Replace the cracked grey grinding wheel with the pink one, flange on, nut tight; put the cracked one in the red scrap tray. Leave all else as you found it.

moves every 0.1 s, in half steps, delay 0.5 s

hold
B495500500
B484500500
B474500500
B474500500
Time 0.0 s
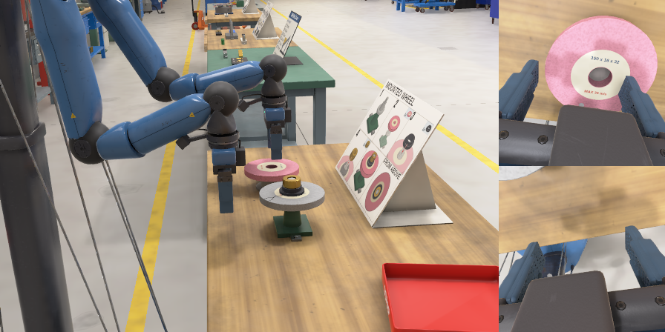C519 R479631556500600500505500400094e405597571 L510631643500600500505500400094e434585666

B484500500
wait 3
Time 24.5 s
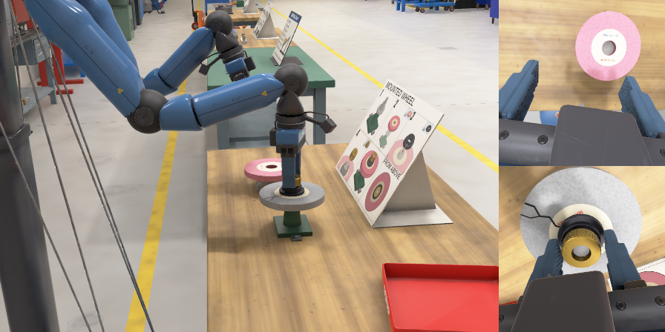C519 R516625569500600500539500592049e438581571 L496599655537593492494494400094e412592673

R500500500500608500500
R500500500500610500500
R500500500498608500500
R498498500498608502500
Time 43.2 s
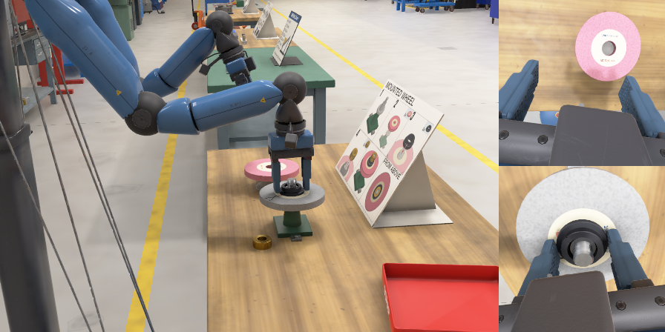C519 R516629569501600500599499513057e436582571 L497599655537593492494494400094e412592673

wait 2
R496486500
R496470500500504502500
R492454501500510500500
R487448505500514498500
R472462515500516498500
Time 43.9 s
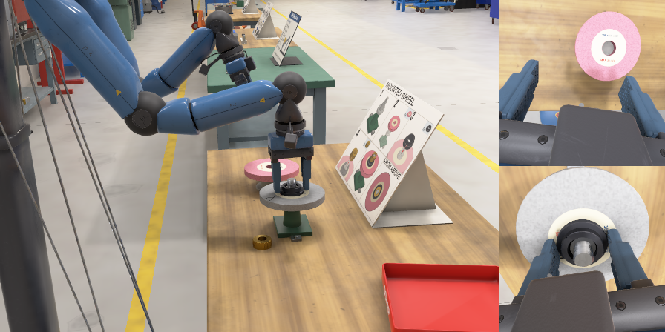C519 R516629569501600500599499513057e436582571 L497599655537593492494494400094e412592673

R455486525502518496500
R435506535503522494500
R418518543503524494500
R412528546503526494500
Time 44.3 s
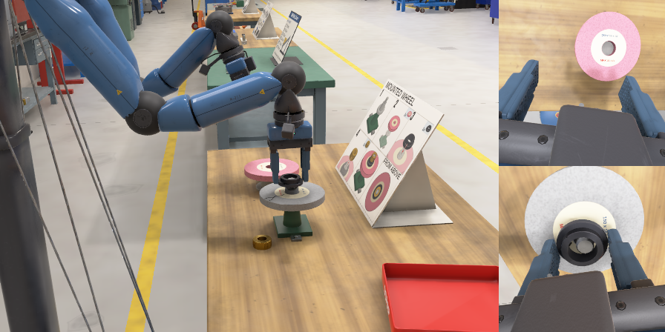C519 R515621569501600500600499507057e436582571 L497599655537593492494494400094e412592673

R416540542503530494500
R432562532502532500500
R451582522501532506500
R474588513501528510500
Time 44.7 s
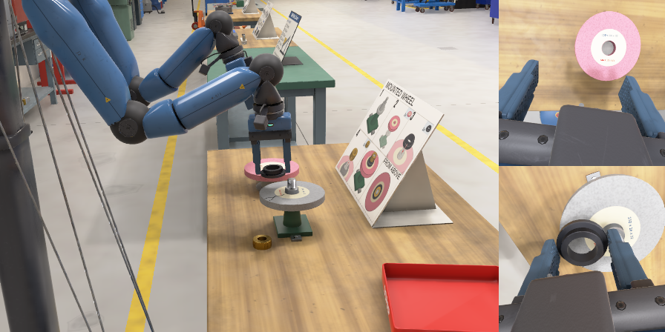C519 R504620575505600500600495493057e428587573 L497599655537593492494494400094e412592673

R489584505501522510500
R496566500501516508500
R498544500500510504500
R498528500
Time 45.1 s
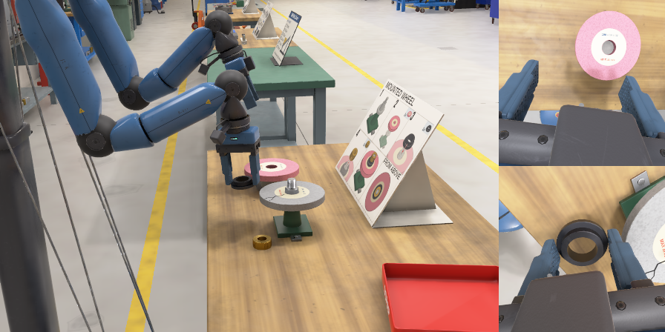C519 R486635584506600500594494467057e406595575 L496598655537593492494494400094e412592673

R498520500500500500500
hold
hold
R500504500
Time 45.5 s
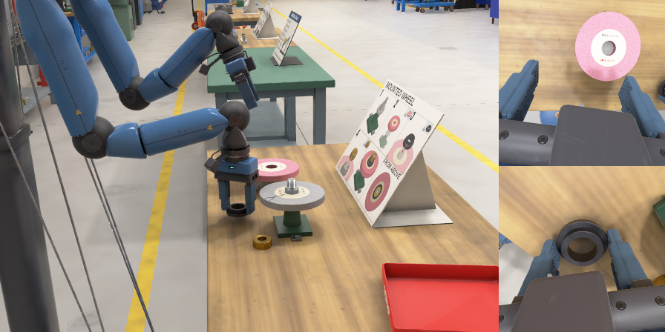C519 R485649585500600500589500455057e405596575 L497599655537593492494494400094e412592673

hold
R500500500
hold
hold
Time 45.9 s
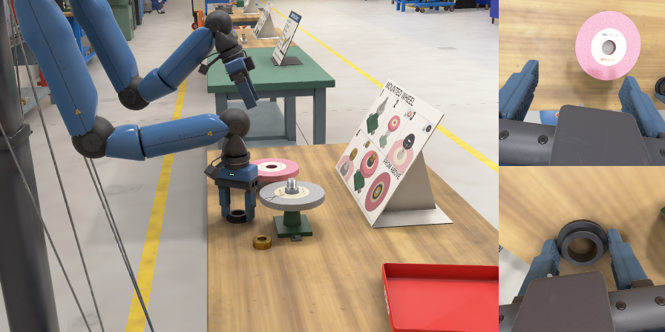C519 R484652585500600500589500455057e406595575 L496598655537593492494494400094e412592673

hold
R500498500
hold
hold
hold
R500498500500500500513
R500500500
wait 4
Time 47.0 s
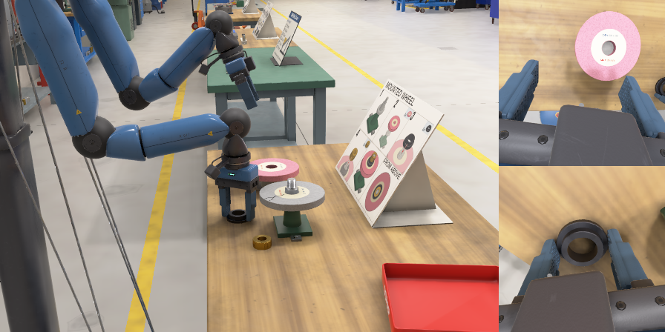C519 R485652585500600500589500455057e406596575 L496599655537593492494494400094e412592673

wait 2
R498484500
R500470500
R502472498497500494500
R504478498494500485476
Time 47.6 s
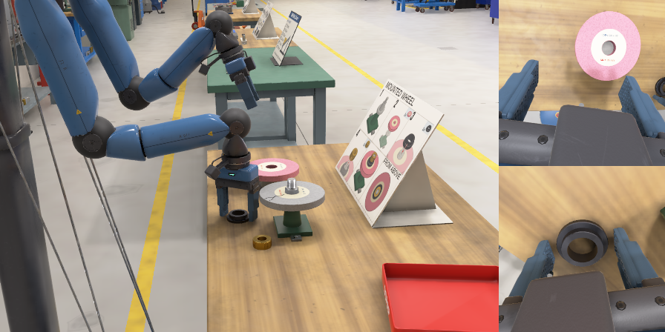C519 R485652585500600500589500455070e406596575 L496599655537593492494494400094e412592673

R506482497488500478500
R511486495485500472500
R513490493484500468500
R513490493484500466500
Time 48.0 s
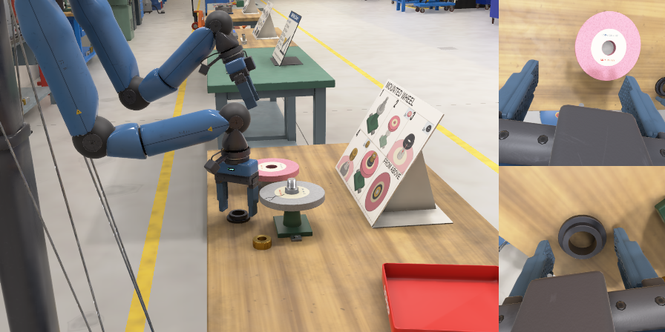C519 R485648585502600499589498455070e405596575 L496599655537593492494494400094e412592673

R511490493484500466500
R511490495484500468500
R513490495484500468500
R513490495484500466500
